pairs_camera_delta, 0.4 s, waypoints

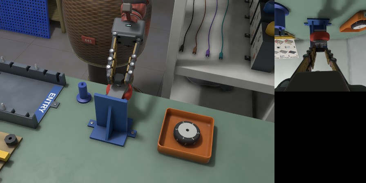R -48 -44 751, -16 89 -44, 99 13 -8, 33. Camera 646, 4 -71 -71

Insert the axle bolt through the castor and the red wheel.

position x=+0 y=+2 z=+2 rotation rx=+0.0 ry=+0.0 rz=+0.1 grip=-15
